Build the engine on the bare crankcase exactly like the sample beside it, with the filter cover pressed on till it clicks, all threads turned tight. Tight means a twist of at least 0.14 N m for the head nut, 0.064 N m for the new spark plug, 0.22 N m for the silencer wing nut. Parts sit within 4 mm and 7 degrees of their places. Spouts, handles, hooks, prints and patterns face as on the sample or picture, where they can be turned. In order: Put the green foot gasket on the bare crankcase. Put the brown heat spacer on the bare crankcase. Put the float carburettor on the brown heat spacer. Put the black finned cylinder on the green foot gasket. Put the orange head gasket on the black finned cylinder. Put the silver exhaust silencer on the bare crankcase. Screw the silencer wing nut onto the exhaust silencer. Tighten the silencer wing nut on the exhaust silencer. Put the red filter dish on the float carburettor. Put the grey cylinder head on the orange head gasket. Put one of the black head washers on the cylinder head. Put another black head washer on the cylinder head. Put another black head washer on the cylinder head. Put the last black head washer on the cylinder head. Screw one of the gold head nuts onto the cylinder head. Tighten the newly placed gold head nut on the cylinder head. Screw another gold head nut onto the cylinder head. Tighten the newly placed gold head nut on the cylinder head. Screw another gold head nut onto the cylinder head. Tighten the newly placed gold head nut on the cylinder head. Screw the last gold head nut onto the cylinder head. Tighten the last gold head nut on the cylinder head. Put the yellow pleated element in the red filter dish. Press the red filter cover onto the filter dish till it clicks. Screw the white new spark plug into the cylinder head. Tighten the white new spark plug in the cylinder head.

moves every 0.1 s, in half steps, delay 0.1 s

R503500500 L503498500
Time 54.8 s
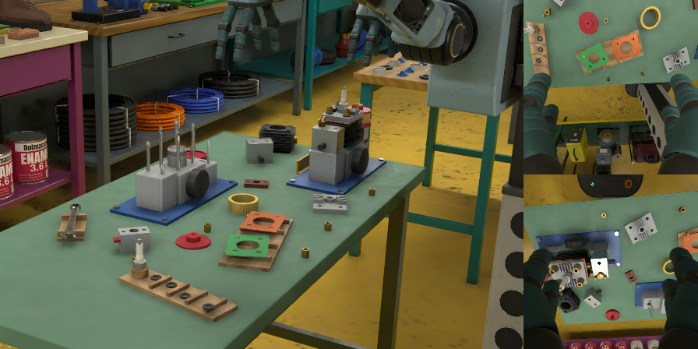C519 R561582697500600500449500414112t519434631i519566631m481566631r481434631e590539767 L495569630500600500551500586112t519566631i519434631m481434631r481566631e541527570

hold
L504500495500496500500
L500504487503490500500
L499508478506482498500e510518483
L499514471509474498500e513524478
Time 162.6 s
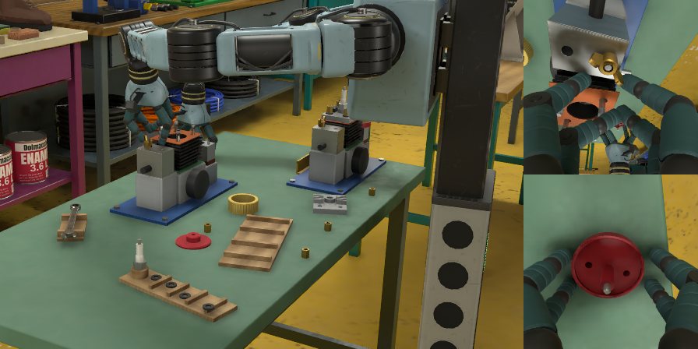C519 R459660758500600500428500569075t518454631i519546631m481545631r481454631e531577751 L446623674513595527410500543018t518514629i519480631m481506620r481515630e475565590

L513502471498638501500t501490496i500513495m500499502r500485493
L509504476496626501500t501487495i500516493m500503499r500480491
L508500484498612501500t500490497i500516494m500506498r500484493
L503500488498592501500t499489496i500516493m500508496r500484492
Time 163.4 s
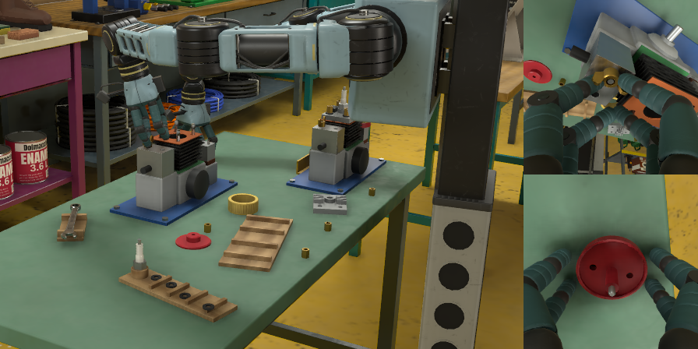C519 R459660756500600500428500569075t518454631i519546631m481546631r481454631e531577750 L448624667529596500501500600012t520514629i519486630m481499626r481509629e477565605

hold
Li500522489m500513493r500480489
hold
Rt500506500i500495500m500495500r500504500 Lt499493498i500512496m500507497r500489495
Lt500500499i500499500m500499500r500500499
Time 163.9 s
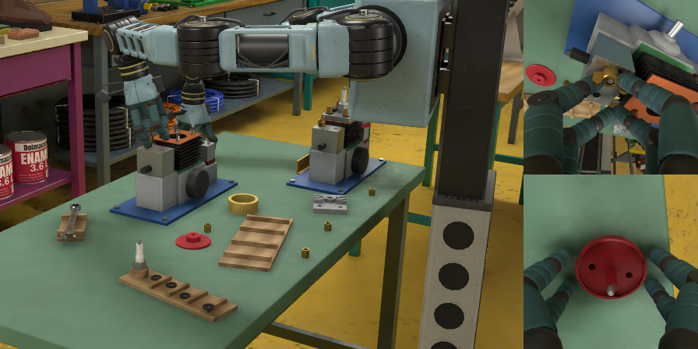C519 R459660756500600500428500569074t518455631i519545631m481545631r481454631e531577750 L448624666530596499504500600012t520514629i519486630m481499626r481509630e477565605

Rt500506500i500495500m500495500r500504500 Lt500502500i500498500m500498500r500502500
Rt500506500i500495500m500495500r500505500 Lt500504500i500496500m500496500r500504500
Rt500505500i500495500m500495500r500505500 Lt499507501i500494500m500488502r500509500
Rt500505500i500495500m500495500 Lt499509501i500492500m500485503r500509500
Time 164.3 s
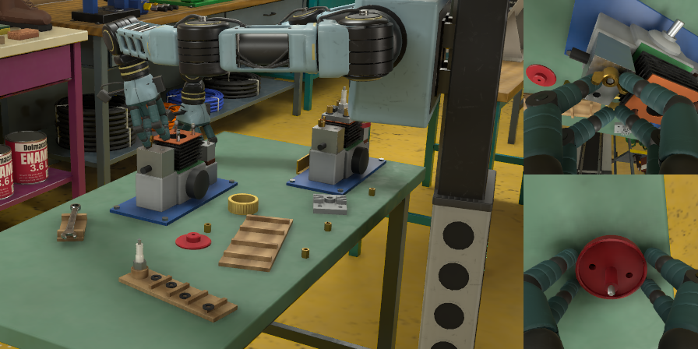C519 R459660756500600500428500569062t518462631i519540631m481540631r481458631e531577750 L448624666530596499505500600016t521516629i519484630m481496626r481512630e477565605

Rt500500501i500499500m500499500r500505500 Lt498510502i500491501m500486504r500508501
Ri500501500r500505500 Lt498508502i500492501m500490503
Ri500499500r500500499 Lt498506502i500493501m500493502
Rt500507499i500491499m500491499r500507499 Lt499499500i500502500m500499500r500498499
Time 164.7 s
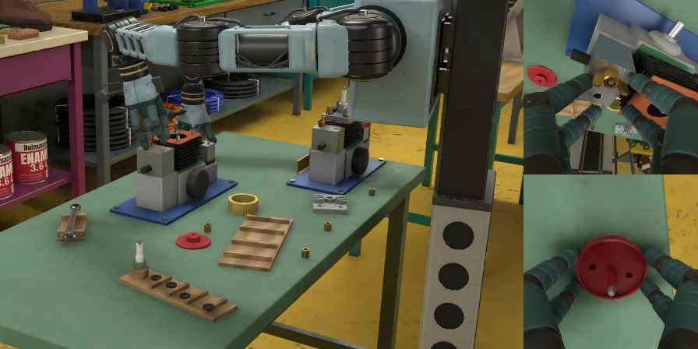C519 R459660756500600500428500569062t518462632i519540631m481540631r481462631e531577750 L448624666530596499505500600035t519527631i519475631m481482630r481521631e478565605

R503498498t500512498i500482498m500483498r500516498 Lt500491498i500513497m500509497r500490497
Rt500515497i500477496m500477496r500522496 Lt501497499i500503500m500501500r500498500
Lt501495498i500507498m500507498r500493498
Rr500520497 Lt500496499r500496499
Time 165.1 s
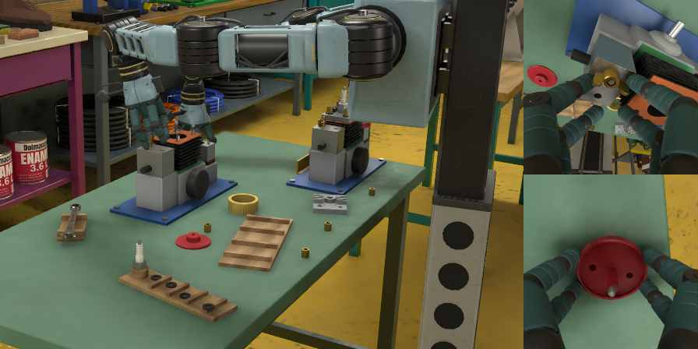C519 R459660756500600500428500569057t519465631i519538631m481538631r481464631e531577750 L448624666530596499505500600030t518524631i519478630m481484629r481516630e477565605

hold
Lt500496499i500506498m500504499r500496499
L502496499t500502501i500497501m500496502r500504502
L502488499r500505502
L503474498t500502501
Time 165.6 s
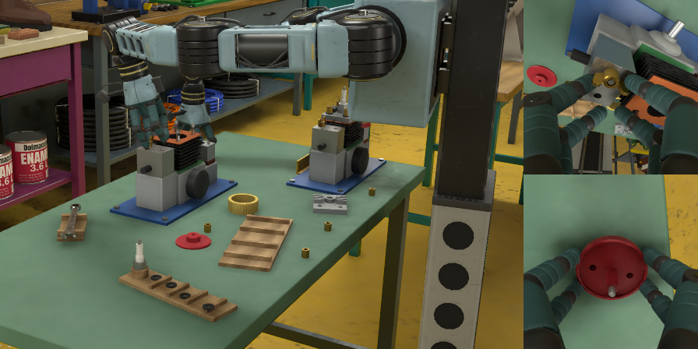C519 R459660756500600500428500569057t519465631i519538631m481538631r481464631e531577750 L448624666530596499505500600026t519522630i519479630m481487629r481513629e478565605

L503460498m500497501
L503454498t500499500i500501500m500493501r500506501
L503460498m500494501
R503494498 L502472496
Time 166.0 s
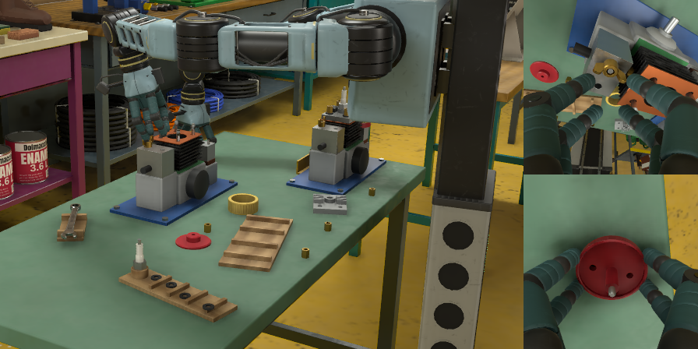C519 R459660756500600500428500569057t519465631i519538631m481538631r481464631e531577750 L448619666529596499505500600029t519523631i519477631m481483630r481517631e477563605

R503488498
R502476499
R502464499 L503498498r500501500
R503460498
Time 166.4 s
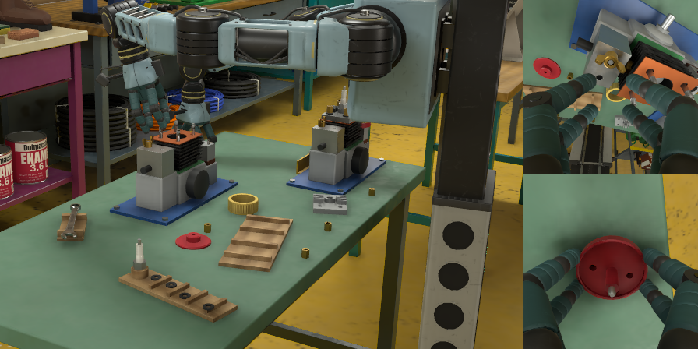C519 R459658756500600500428500569057t519465631i519538631m481538631r481464631e532576751 L447615666530596499505500600028t519522631i519478631m481478631r481521631e477561605

R502464496e501480504
R503474498
hold
hold
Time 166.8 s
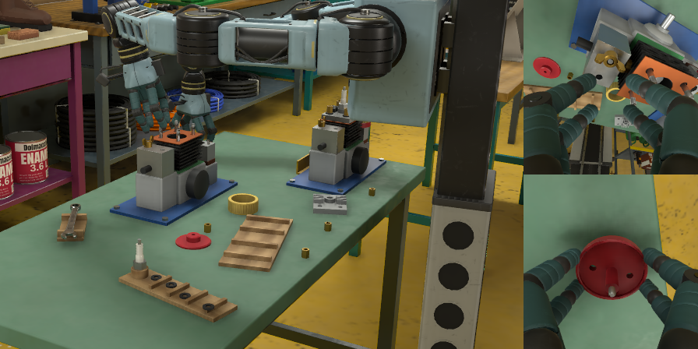C519 R459653756500600500428500569057t519465631i519538631m481538631r481464631e532573753 L448615666530596499505500600028t519522631i519478631m481478631r481522631e477561605

hold
hold
R502488496 L500496493500500503500
R504474492 L497496490499500506500
R506452478500494500500 L495494486500500507500
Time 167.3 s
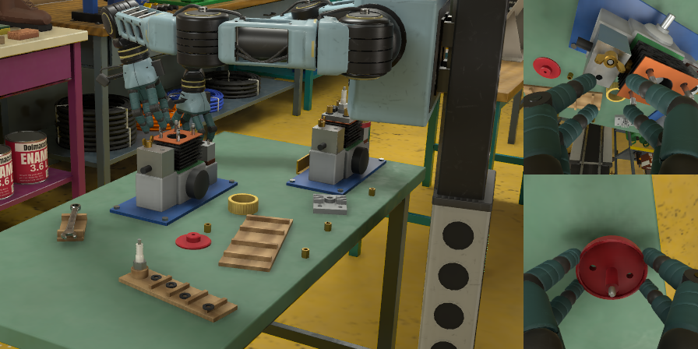C519 R459652756500600500428500569057t519465631i519538631m481538631r481464631e532573753 L448615666529596499505500600028t519522631i519478631m481478631r481522631e477561605

R509434461500488500500 L495494484500500507500
R514418435500480500500 L489490476501500512500
R518414410500472500500 L483486467502500516500
R522416389500466500500e503460508 L480484463501500519500
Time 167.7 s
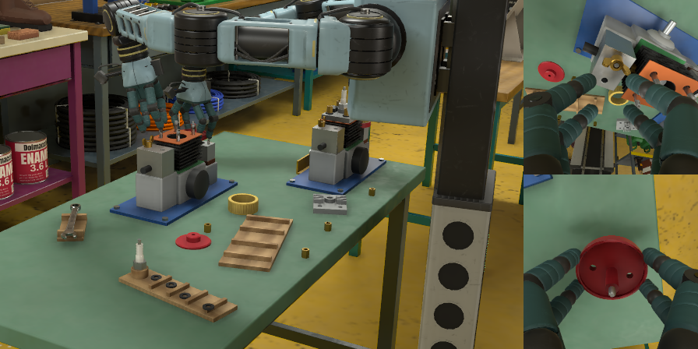C519 R460643751500600500424500565057t519465631i519538631m481538631r481464631e535569756 L446614664525597499505500600028t519522631i519478631m481478631r481522631e476560601

R526422377500462500500 L479484461500500520500
R528430370499460498500 L479486461500500520500
R527438368499458498500 L479488461500500520500
R527450368499458498500 L477490462501500522500
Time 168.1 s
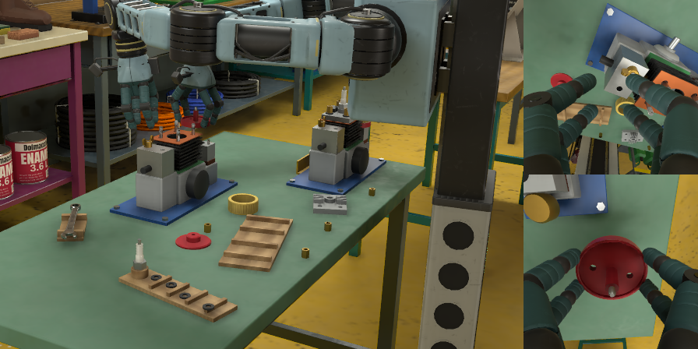C519 R464628729499600501411499545057t519465631i519538631m481538631r481464631e535562756 L441612657512599499505500600028t519522631i519478631m481478631r481522631e475557592

R526466374499460498500 L480494463501500519500
R523492393499468498500e465496469 L484498472501500514500
R518516420499476498500 L491504482500500510500
R512530452499486498500 L494508489
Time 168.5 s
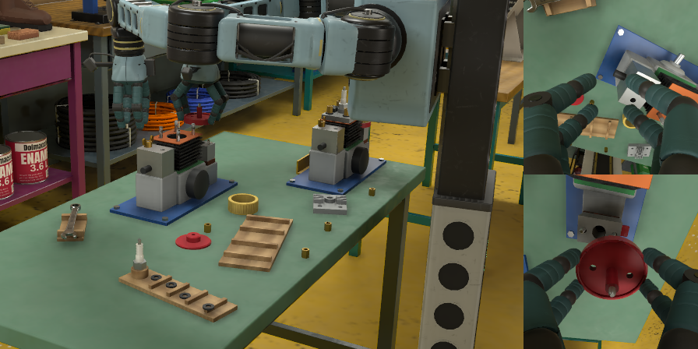C519 R467624709500600501403500525057t519465631i519538631m481538631r481464631e530561752 L437611652502600500505500600028t519522631i519478631m481478631r481522631e475556586

R506532478 L497508492501500504500
R504522492 L499506496
hold
hold
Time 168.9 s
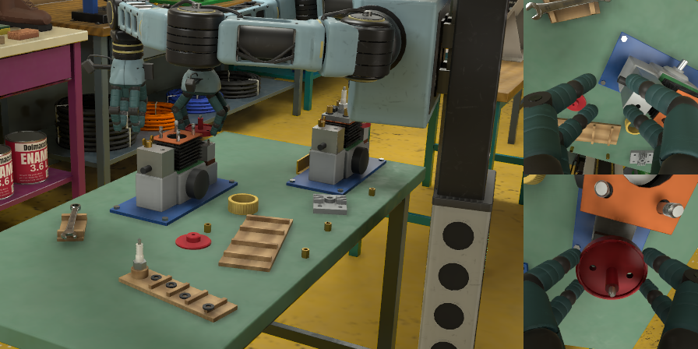C519 R468628705500600500402500521057t519465631i519538631m481538631r481464631e529562751 L436612651500600500505500600028t519522631i519478631m481478631r481522631e475557584

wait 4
R501500502
hold
hold
hold
R504502499501500502500
R504506499
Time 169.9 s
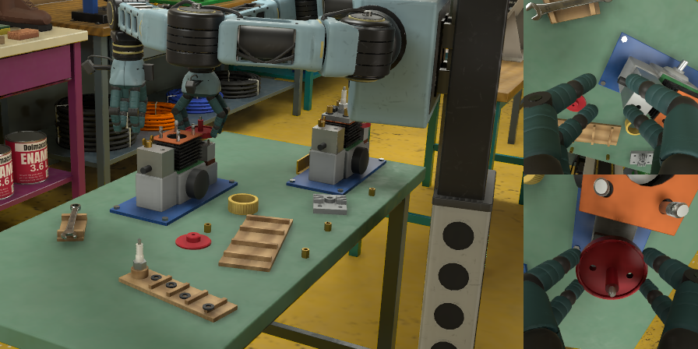C519 R468629705500600500402500521057t519465631i519538631m481538631r481464631e529563751 L436613651500600500505500600028t519522631i519478631m481478631r481522631e475557584

R504512499
R503514498
R502514499
R502512499
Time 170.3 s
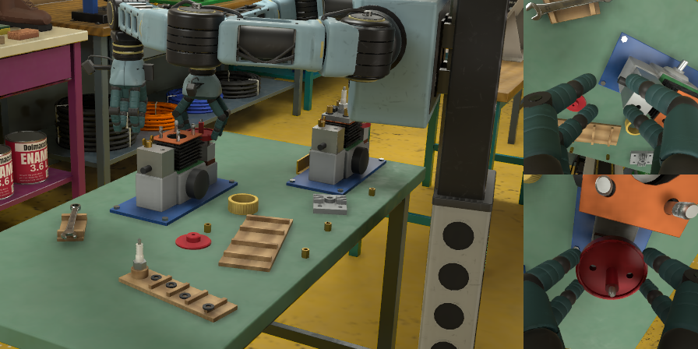C519 R468631705500600501402500521057t519465631i519538631m481538631r481464631e529564751 L436613651500600500505500600028t519522631i519478631m481478631r481522631e475557584

hold
hold
hold
hold
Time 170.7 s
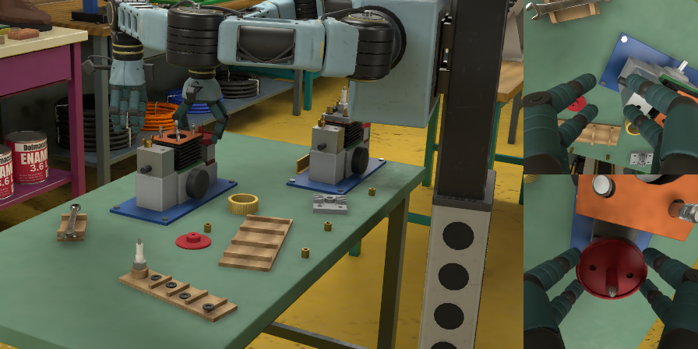C519 R468632705500600500402500521057t519465631i519538631m481538631r481464631e529564751 L436613651500600500505500600028t519522631i519478631m481478631r481522631e475557584

R503502500
R503504500
R502508499
R502508499
hold
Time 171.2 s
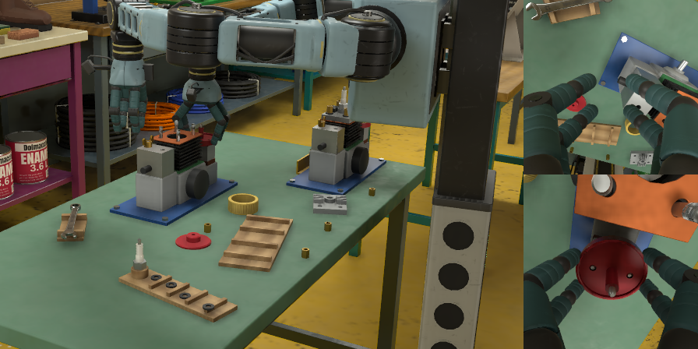C519 R468633705500600500402500521057t519465631i519538631m481538631r481464631e529565751 L436613651500600500505500600028t519522631i519478631m481478631r481522631e475557584

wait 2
Rt500506500i501489499m501489499r501510499
Rt500500501i500499500m500499500r500499500
Rt500498500i500502500m500502500r500498500
Rt500496500i500504500m500504500r500496500
Rt500492499i500508500m500508500r500493500
Rt500491500i500508500m500509500r500492500
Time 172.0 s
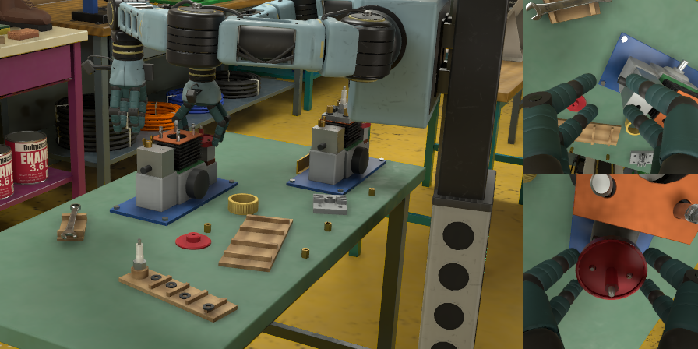C519 R468634705500600500402500521062t519462631i519540631m481540631r481461631e529565751 L436613651500600500505500600028t519522631i519478631m481478631r481522631e475557584

Rt500495500i500504500m500504500r500495500
hold
R502494499i500499500
R502486499m500499500
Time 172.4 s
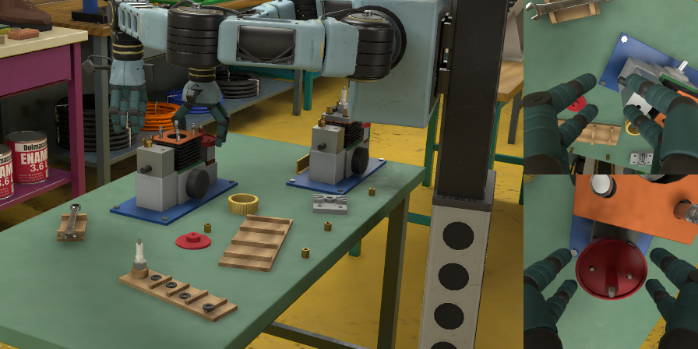C519 R468634705500600500402500521075t519454631i519546631m481546631r481455631e529565751 L436613651500600500505500600028t519522631i519478631m481478631r481522631e475557584

R503470500
R503450500
R504434499
R502424499e498466501
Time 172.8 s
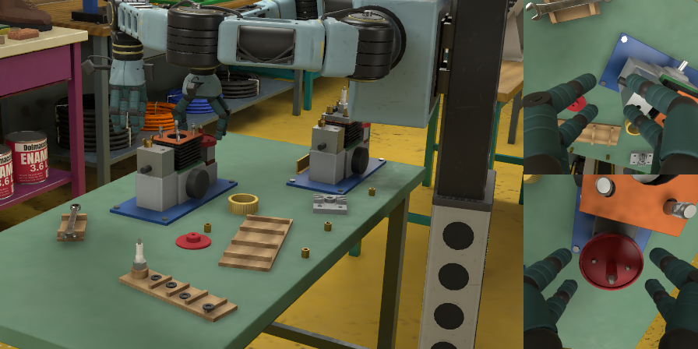C519 R468627705500600500402500521075t519455631i519546631m481546631r481455631e529562752 L436613651500600500505500600028t519522631i519478631m481478631r481522631e475557584

R502430499
R502446499
R503466498
hold
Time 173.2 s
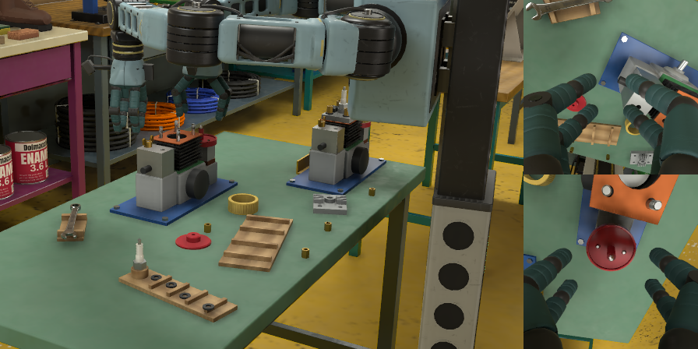C519 R468617705500600500402500521075t519455631i519546631m481546631r481455631e529558752 L436613651500600500505500600028t519522631i519478631m481478631r481522631e475557584

hold
hold
hold
R502490499
R502480499
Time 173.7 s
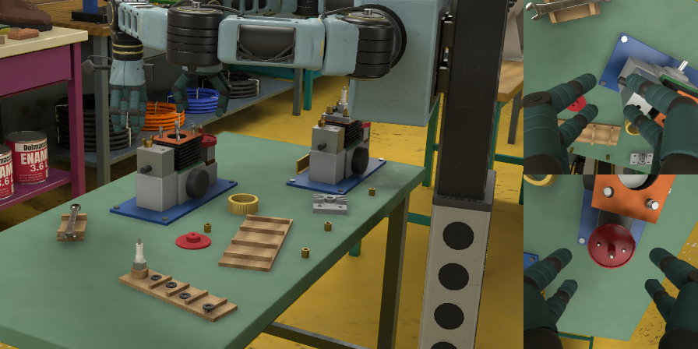C519 R469617705500600500402500521075t519455631i519546631m481546631r481455631e529557752 L436613651500600500505500600028t519522631i519478631m481478631r481522631e475557584

R502472499
R503472500
R503480500
R502488499
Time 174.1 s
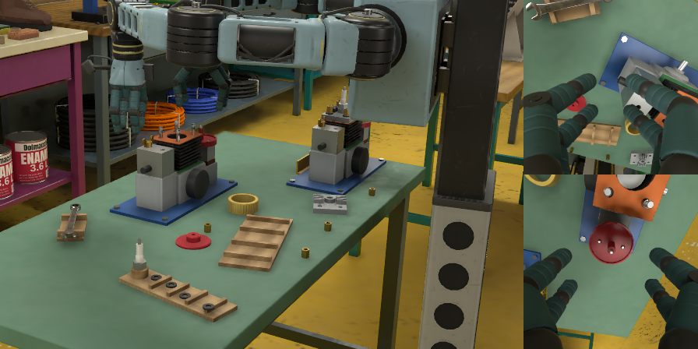C519 R468612705500600500402500521075t519455631i519546631m481546631r481455631e529556752 L436613651500600500505500600028t519522631i519478631m481478631r481522631e475557584

hold
R502498499
hold
hold
B498497496
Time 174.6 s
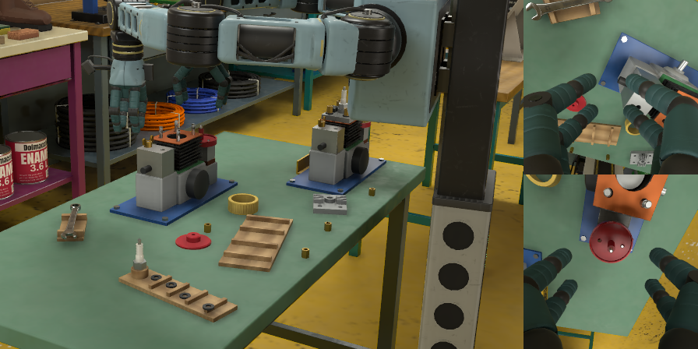C519 R468612705500600500402500521075t519455631i519546631m481546631r481455631e529556752 L436613651500600500505500600028t519522631i519478631m481478631r481522631e475557584

B491488484
B481475467
B472464453
B467458445
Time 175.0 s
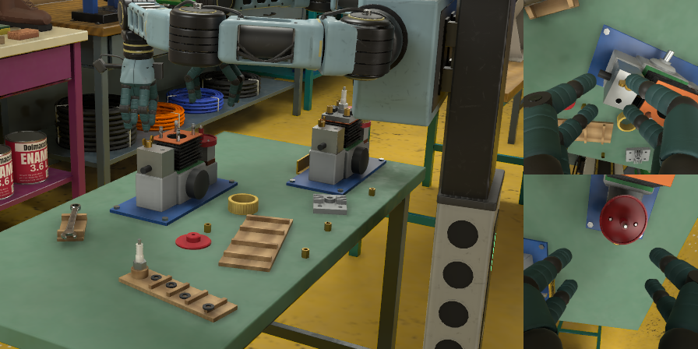C519 R479612716501600501404500527075t519455631i519546631m481546631r481455631e540556758 L443613664501600501511499599028t519522631i519478631m481478631r481522631e478557593

B466457442
B468460446
B474468457
B484480472
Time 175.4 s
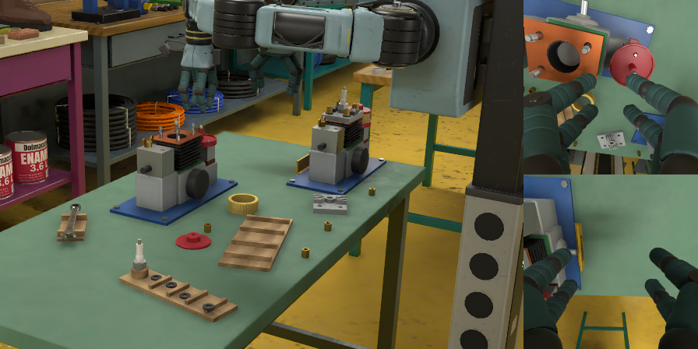C519 R513612746499600500409500542075t519455631i519546631m481546631r481455631e578556775 L470612700500600500528500596028t519522631i519478631m481478631r481522631e490557622

B494492488
hold
R494500495502500499500
hold
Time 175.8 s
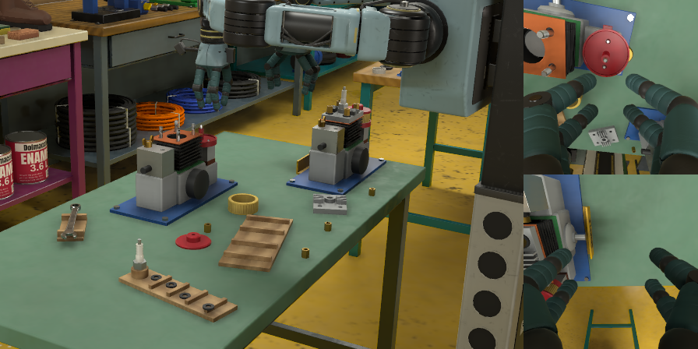C519 R519612749500600501411500545075t519455631i519546631m481546631r481455631e590556778 L474613705500600500531500595028t519522631i519478631m481478631r481522631e495557631

R510496503
hold
hold
hold
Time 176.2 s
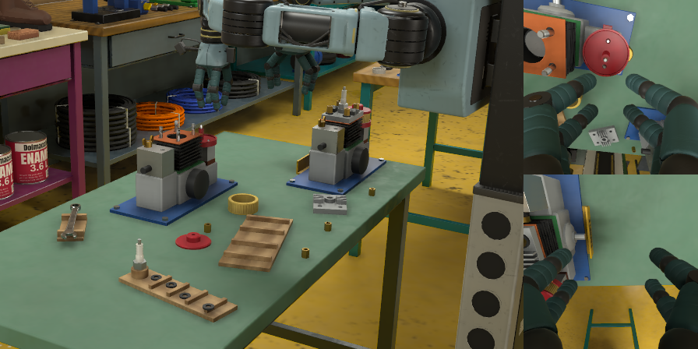C519 R520612750500600501411499545075t519455631i519546631m481546631r481455631e590556778 L475612705500600500531500595028t519522631i519478631m481478631r481522631e495557631

L500500497t500501500i500498500m500498500r500502500
L506492495500504500500t500513500i500486500m500486500r500513500
L518488491500508500500t500525500i500475500m500475500r500525500
L541496485500522500500t500525500i500475500m500475500r500525500
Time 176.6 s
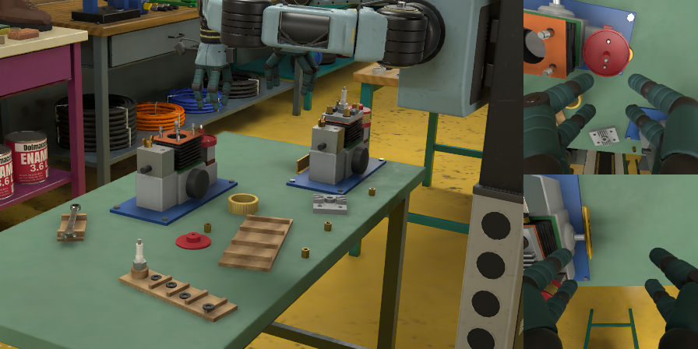C519 R519612749500600501411500545075t519455631i519546631m481546631r481455631e590556778 L475612705500600500532500595048t519533631i519468631m481468632r481531632e495556630

L565514474500534500500i500482500
L591536465500550500500
L610552456500560500500
L623562451499566498500
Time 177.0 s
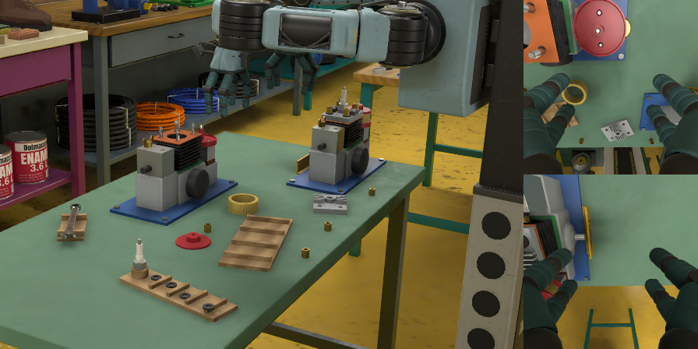C519 R519612749500600501411500545075t519455631i519546631m481546631r481455631e590556778 L486615701499600501550500586081t519549631i519452631m481452631r481548631e494557625

L629566449499570498500
L631570448499572498500
L631570448499572498500
L631570448499572498500
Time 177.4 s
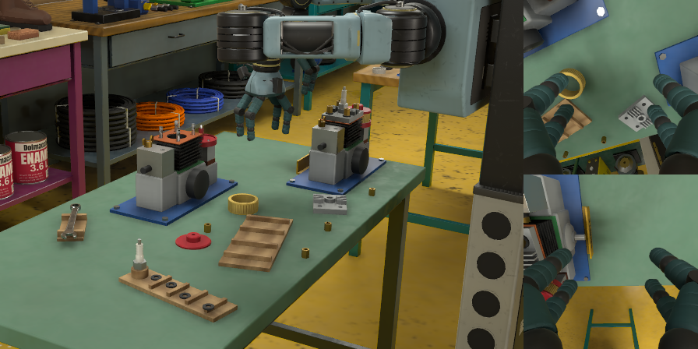C519 R519612749500600501411500545075t519455631i519546631m481546631r481455631e590556778 L506626692499600500580501560082t519549631i519451631m481451631r481549631e494562618

L630570451499570498500e502530499
L629572452499570498500e502532509
L624576453499566498500e504534522
L606576459500558497500
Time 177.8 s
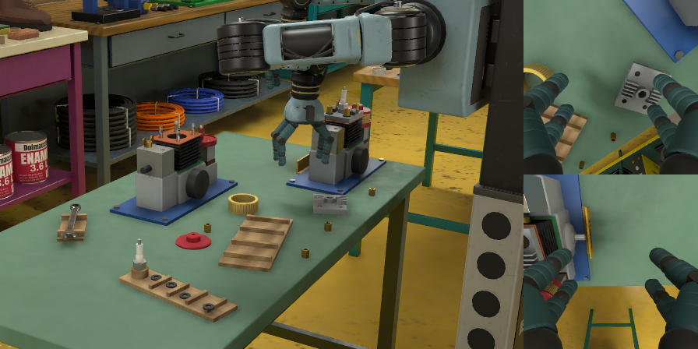C519 R519612749500600501411500545075t519455631i519546631m481546631r481455631e590556778 L528639684499600500597501523082t519549631i519451631m481451631r481549631e494567617

L584574465500546497500
L555562477500530497500
L530548487
L514528495500506500500
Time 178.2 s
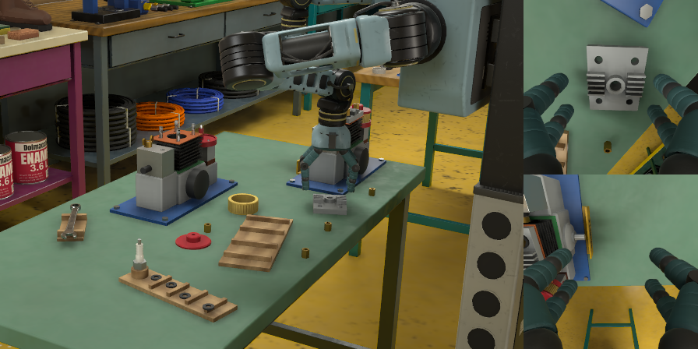C519 R519612749500600501411500545075t519455631i519546631m481546631r481455631e590556778 L541650679500600500600500497082t519549631i519451631m481451631r481549631e495573621

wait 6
L500500500
hold
hold
hold
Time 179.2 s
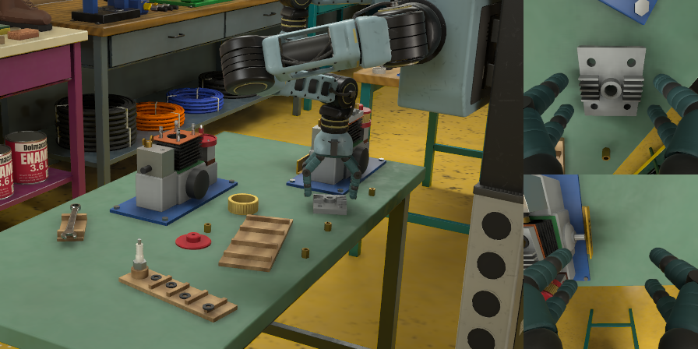C519 R519612749500600501411500545075t519455631i519546631m481546631r481455631e590556778 L541653679500600500600500496082t519549631i519451631m481451631r481549631e496575622

L502506499
L503514500
L503524500
L502530499
L502530499
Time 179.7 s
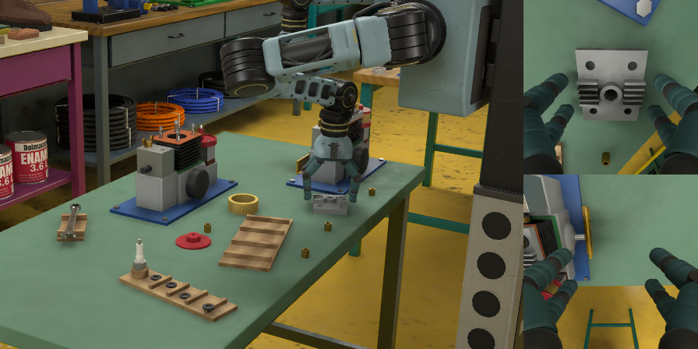C519 R519612749500600501411500545075t519455631i519546631m481546631r481455631e590556778 L542656679500600500600500496082t519549631i519451631m481451631r481549631e496576622

L502524499
L502514499
hold
hold
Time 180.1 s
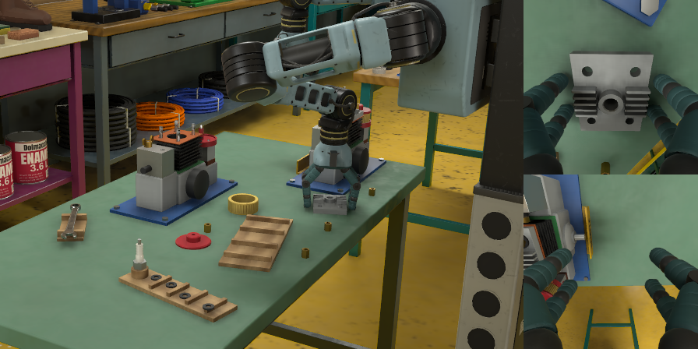C519 R519612749500600501411500545075t519455631i519546631m481546631r481455631e590556778 L542660679500600500600500496082t519549631i519451631m481451631r481549631e497579623

hold
Lt500495500i500505500m500504500r500496500
hold
Lt500495500i500505500r500496500
Lt500495500i500505500m500504500r500496500
Lt500495500i500505500m500504500r500496500
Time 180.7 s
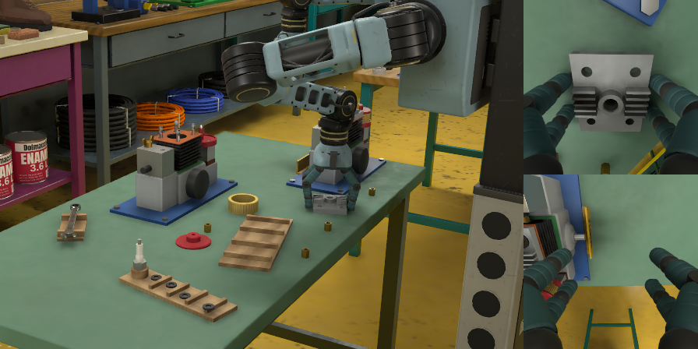C519 R519612749500600501411500545075t519455631i519546631m481546631r481455631e590556778 L542660679500600500600500496071t519543631i519456631m481455631r481545631e497579623

Lt500495500i500505500m500504500r500496500
Lt500500501i500501500m500504500r500496500
Lt500501500m500499500r500495500
Lt500492500i500512500m500511500r500490500
Lt500483498i500524497m500523497r500478497
L502498499t500477497i500534494m500533494r500468494
L502488499
L499474498t500479497
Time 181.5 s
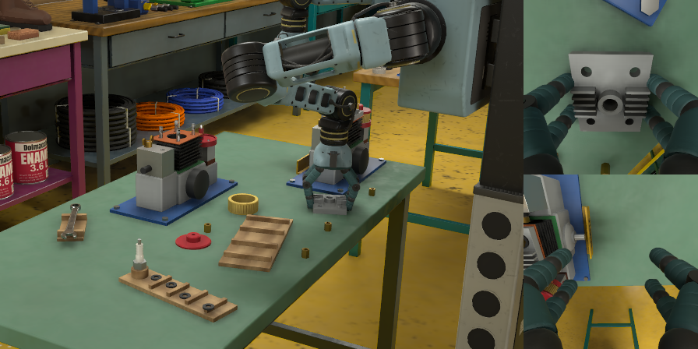C519 R519612749500600501411500545075t519455631i519546631m481546631r481455631e590556778 L542660679500600500600500496066t519541631i519459631m481459631r481541631e497579623

L490450500500502500500
L476426501500504500500
L448406501500508500500
L422394503500512500500
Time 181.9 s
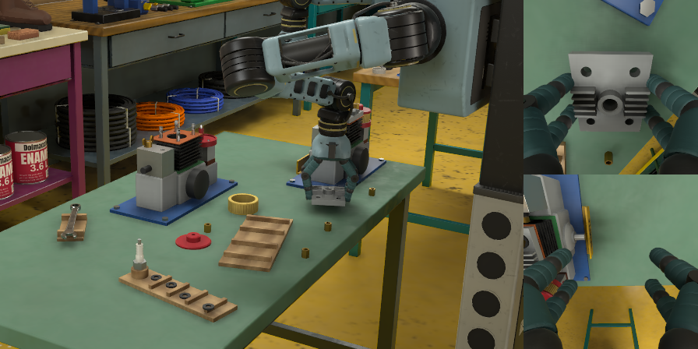C519 R519612749500600501411500545075t519455631i519546631m481546631r481455631e590556778 L539651679500600500600500494066t519540631i519459631m481458631r481541631e495572619

L401394504500514500500
L386398504500516500500
L378404506500518500500
L373410507500518500500
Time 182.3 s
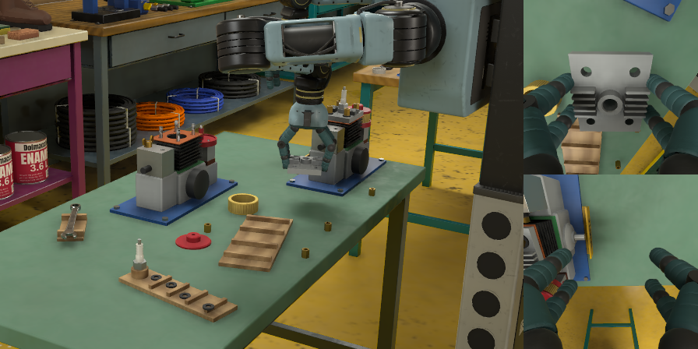C519 R519612749500600501411500545075t519455631i519546631m481546631r481455631e590556778 L522634680500600500599500486066t519540631i519459631m481458631r481541631e494562609

L370414506500518500500
L369418505498518501500
L366422504500520503500
L365426505500520503500e500470507
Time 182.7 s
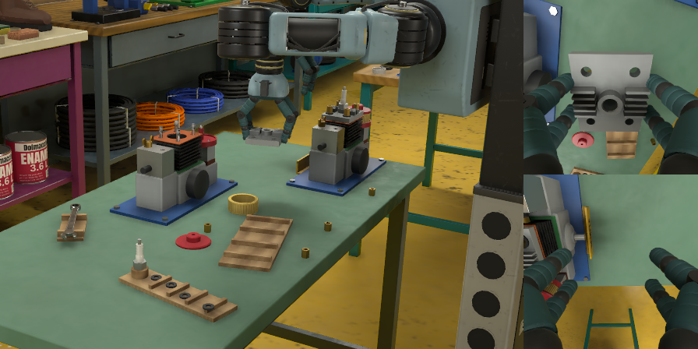C519 R519612749500600501411500545075t519455631i519546631m481546631r481455631e590556778 L503622681501600500597499477066t519540631i519459631m481458631r481540631e495557605

L362432505501520502500
L360440506500520503500
L362456505500520503500
L368478506500520503500
